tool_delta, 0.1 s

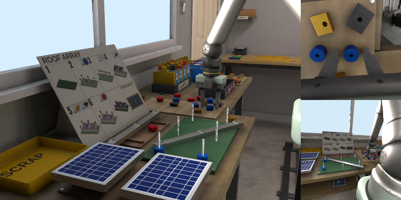R 234 351 1237, 0 100 0, 91 0 -41, 46. Base. Camera 1197, 0 26 97, 100 1 0

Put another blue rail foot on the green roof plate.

R500500500500500500460
